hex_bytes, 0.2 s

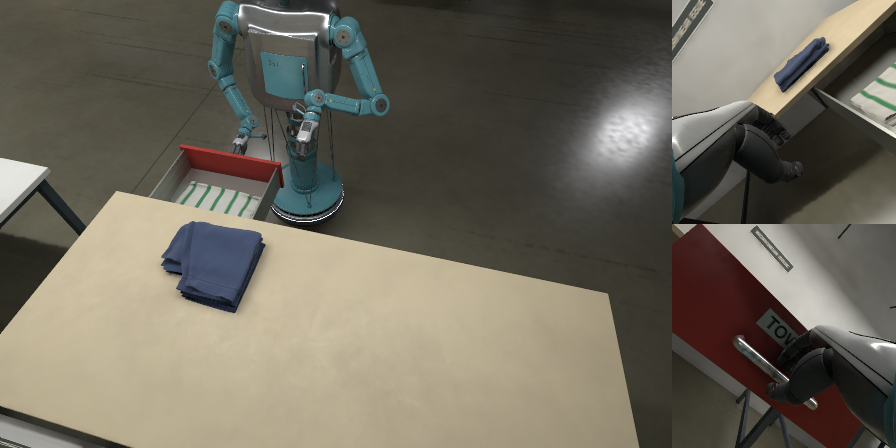R -459 1252 1315, -18 70 -69, -18 -72 -67, 31, tips 15 24 124, 21 71 125, 4 69 125. L -125 1049 1142, -5 98 -20, 23 21 95, 40, tips 15 -20 124, 21 -74 125, 4 -74 125. Base. Camera 1951, 0 80 60, 100 -1 0

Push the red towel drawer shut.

800800800800800800BF480281D8008007EB8008007D5800800800800800800800955800800800800800800800800800800800800
